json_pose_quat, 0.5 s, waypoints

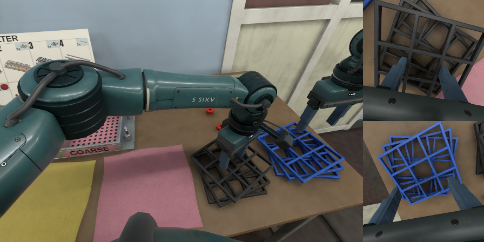R 371 -438 140, 0 0 -100, 0 100 0, 82. L 355 -205 68, -1 0 -100, -44 90 0, 56. Base. Head -12 43. Camera 111 -17 463, 72 -15 -68, -20 -98 0
{"right": {"position": [0.371, -0.438, 0.140], "rotation": [0.000, 0.001, -1.000, 0.002], "gripper": 0.082}, "left": {"position": [0.355, -0.205, 0.068], "rotation": [0.004, 0.225, -0.974, -0.001], "gripper": 0.056}, "base": [0.000, 0.000, 0.000], "head": [-0.202, 0.751]}

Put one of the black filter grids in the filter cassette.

{"right": {"position": [0.371, -0.438, 0.141]}, "left": {"position": [0.354, -0.205, 0.083], "rotation": [0.005, 0.225, -0.974, -0.002], "gripper": 0.046}, "head": [-0.200, 0.750]}
